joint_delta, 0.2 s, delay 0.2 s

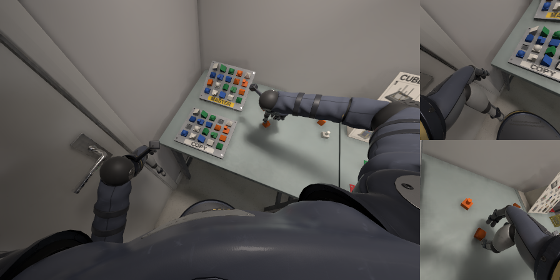R joints 61 56 -89 101 36 -89 123, 503 -375 56, 0 0 -100, 37 -93 0, 39, tips 15 20 124, 24 74 126, 6 74 125, -10 40 66, -21 39 60. L joints -14 13 -14 140 1 -93 49, 355 154 93, -5 -32 -94, -91 -37 17, 96, tips 15 12 123, 21 -106 124, 4 -106 125, -13 -107 122, -28 -104 102. Torso joints 739. Base. Camera 115 -11 652, 47 -8 -88, -17 -99 0

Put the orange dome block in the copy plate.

R486488498481491510509499t500500500m500500500r500500500l500500500 B500500500
